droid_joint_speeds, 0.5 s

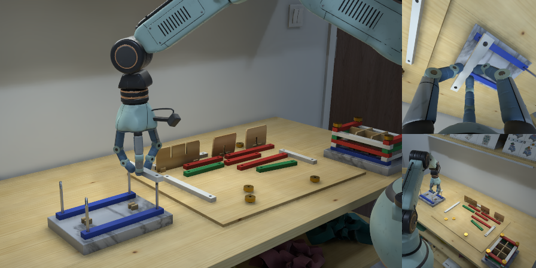R joints -34 50 72 -4 56 -52, 500 346 117, -3 -3 -100, 1 100 -3, 20, tips 0 -20 147, 14 10 145, -13 10 145. Torso joints 308. Base. Camera -398 964 514, 72 -64 -28, -66 -75 1

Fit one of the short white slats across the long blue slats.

[0.00, 0.02, 0.00, 0.00, -0.02, 0.00, 0.96, 0.000, 0.000, 0.000, 0.000, 0.000, 0.000, 0.000, 0.000, 0.000, 0.000, 0.000, 0.000, 0.000]
